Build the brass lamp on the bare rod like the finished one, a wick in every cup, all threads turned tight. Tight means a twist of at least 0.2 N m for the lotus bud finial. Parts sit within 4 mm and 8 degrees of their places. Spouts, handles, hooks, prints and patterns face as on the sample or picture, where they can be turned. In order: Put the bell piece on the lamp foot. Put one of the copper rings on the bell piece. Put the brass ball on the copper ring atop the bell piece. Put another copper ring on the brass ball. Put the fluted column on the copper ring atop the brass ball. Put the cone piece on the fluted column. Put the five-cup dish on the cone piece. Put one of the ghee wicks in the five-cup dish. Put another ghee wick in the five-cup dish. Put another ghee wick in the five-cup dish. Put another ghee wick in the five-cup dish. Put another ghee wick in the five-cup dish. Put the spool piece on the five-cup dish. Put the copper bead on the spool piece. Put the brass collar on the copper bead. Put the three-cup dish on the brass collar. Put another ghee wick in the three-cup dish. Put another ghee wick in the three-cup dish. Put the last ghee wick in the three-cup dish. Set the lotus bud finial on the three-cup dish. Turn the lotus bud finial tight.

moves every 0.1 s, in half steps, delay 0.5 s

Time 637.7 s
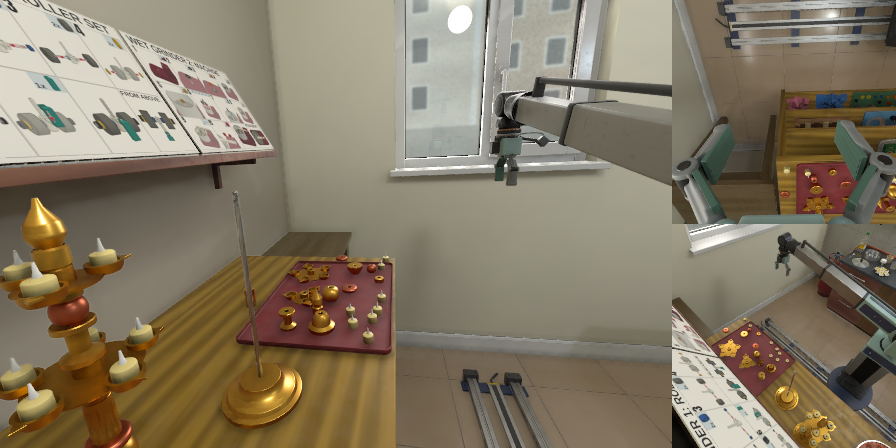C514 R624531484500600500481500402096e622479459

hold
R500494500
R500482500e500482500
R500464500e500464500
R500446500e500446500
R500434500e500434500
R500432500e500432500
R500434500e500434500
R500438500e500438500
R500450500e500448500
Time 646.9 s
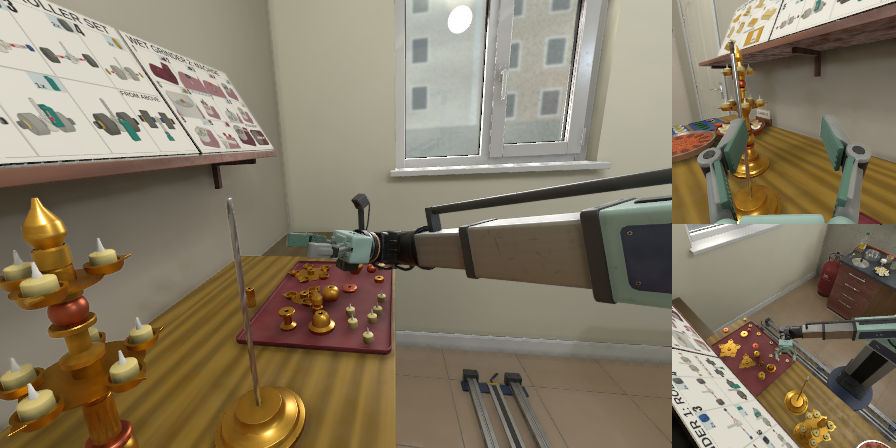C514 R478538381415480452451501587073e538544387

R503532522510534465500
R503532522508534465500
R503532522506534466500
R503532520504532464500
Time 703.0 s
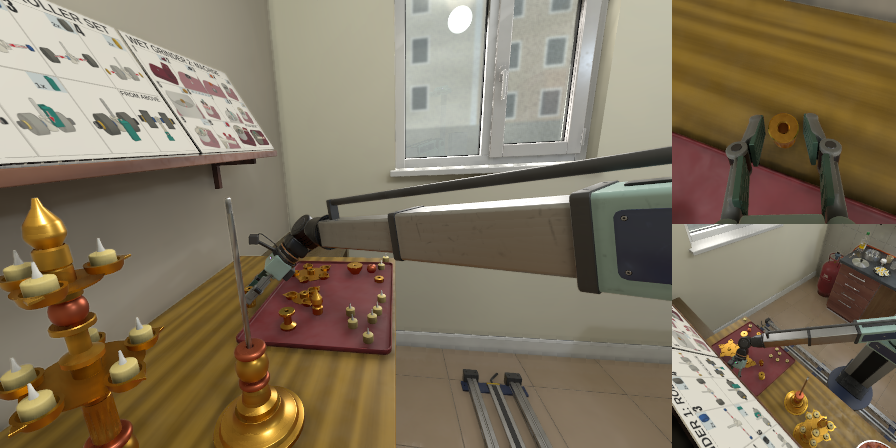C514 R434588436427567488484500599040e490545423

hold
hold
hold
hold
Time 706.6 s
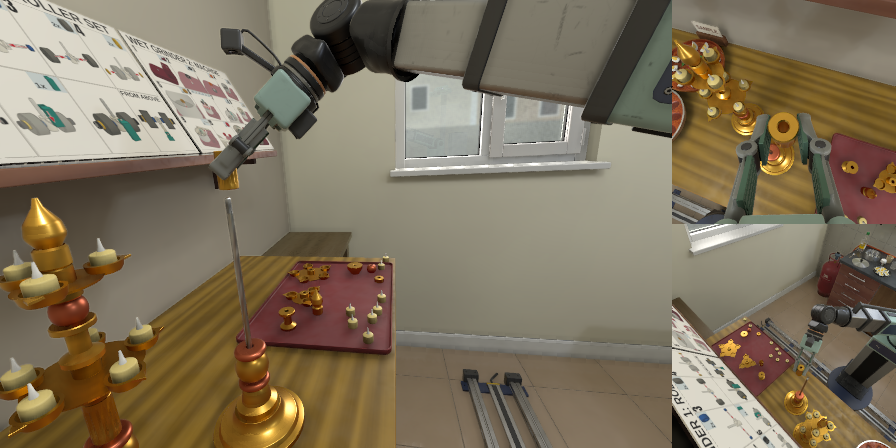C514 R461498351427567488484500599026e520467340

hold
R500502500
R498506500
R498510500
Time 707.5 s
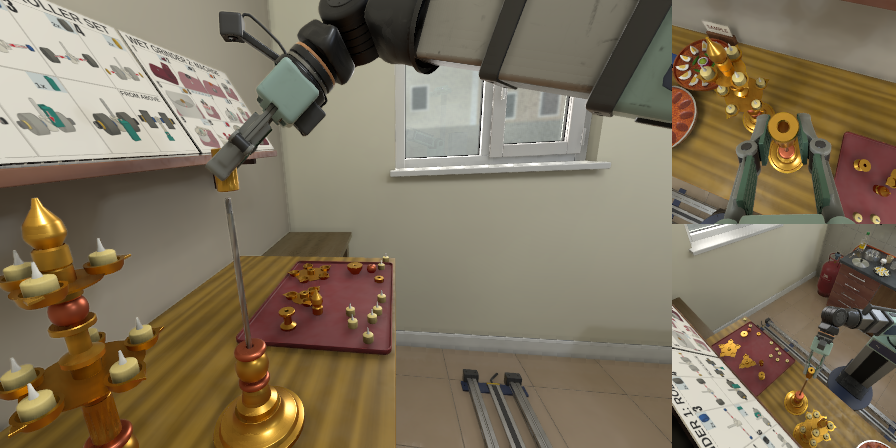C514 R462499345427567488483500599026e522469336

hold
hold
hold
R502508500
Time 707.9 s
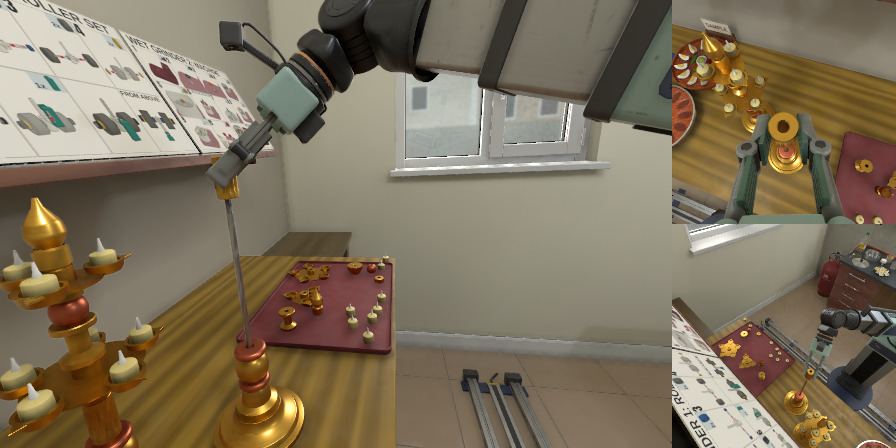C514 R462501345426567488483500599026e522471336

R502522500
R502546500
R502568500
R500586500
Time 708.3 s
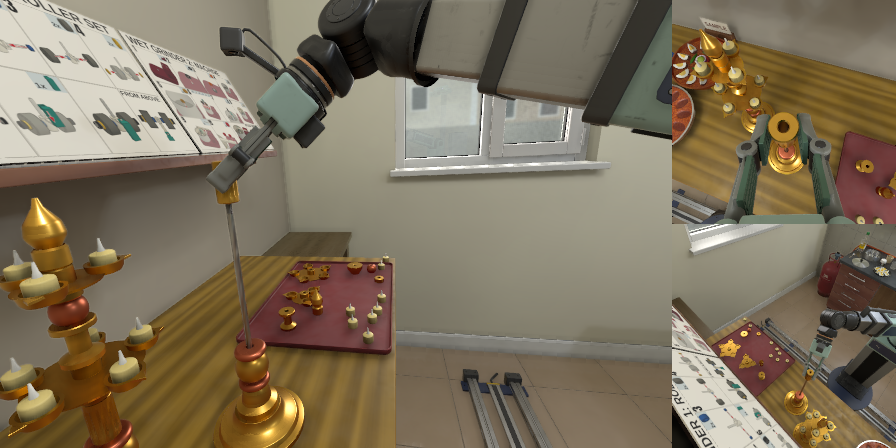C514 R462502345427567488483500599026e522472336

R502594500
R502600500
R502602500
R502602500
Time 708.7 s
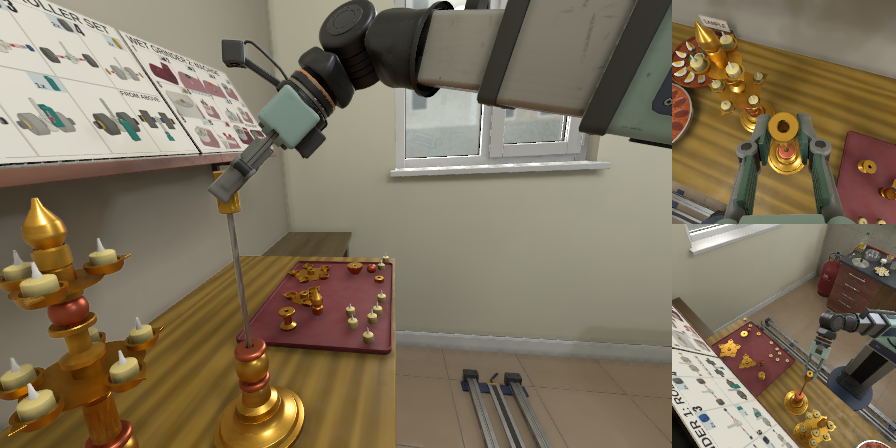C514 R462508345426566487483500599026e522477336

R502602500
R502602500
R502602500
R502592500
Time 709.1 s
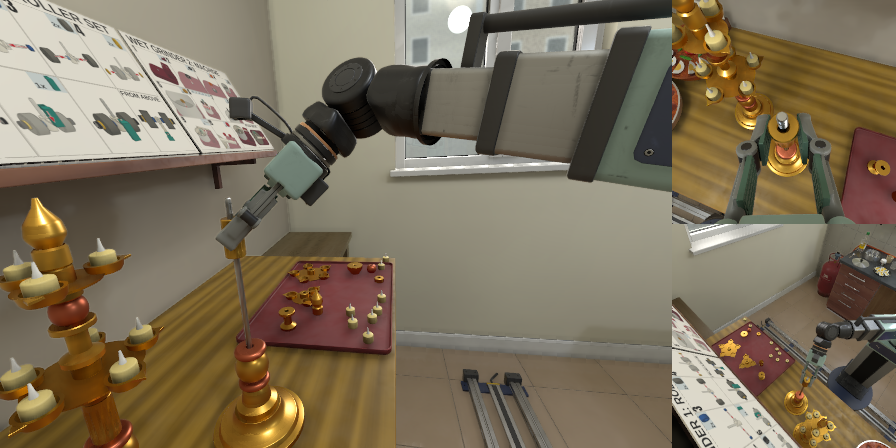C514 R462524345426567488483500599026e523490336

R502580500
R502560500
R502542500
R500524500
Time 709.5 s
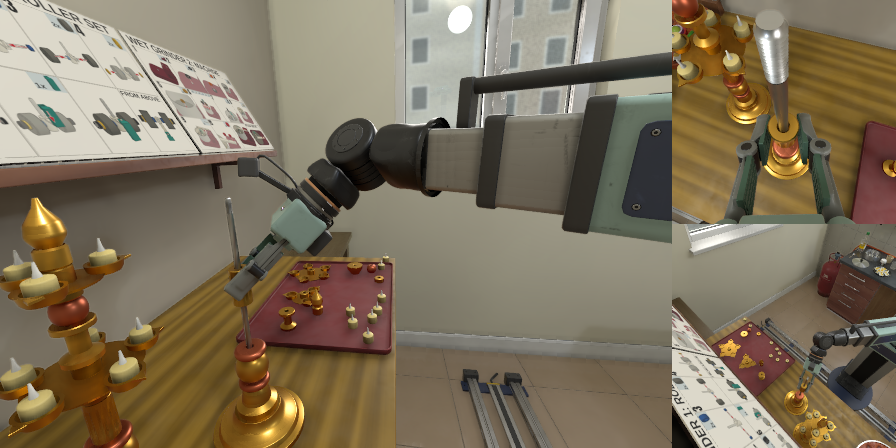C514 R462541345426566488483500599026e523504335

R500514500
hold
hold
hold
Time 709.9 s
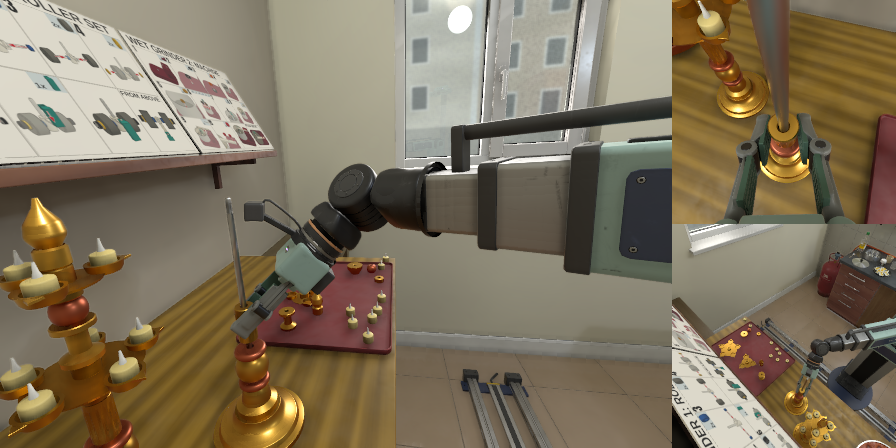C514 R462553345426567488484500599026e523513335

R500502500500500500515
hold
hold
R500500500
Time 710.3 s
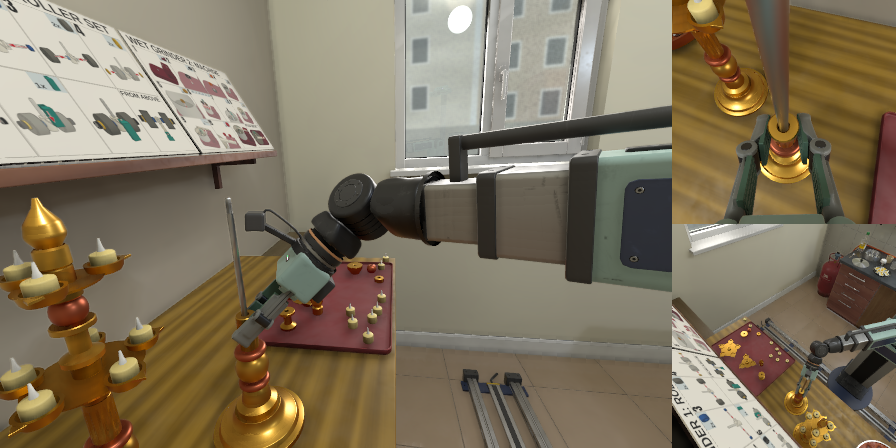C514 R462554345426567488484500599026e523514335

hold
hold
R509494502
R522486505
R540476511
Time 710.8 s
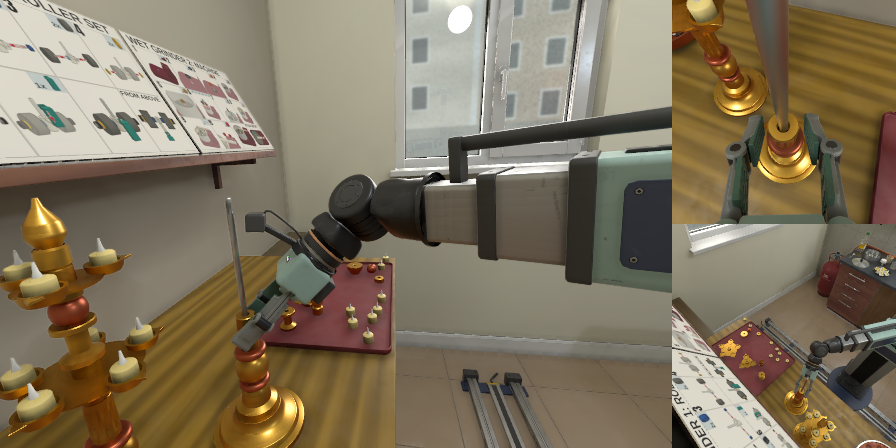C514 R462555345426567488484500599041e523515335

R556470519500500500521
R560476543
R558488568
R549504599
R544516623
R541526636
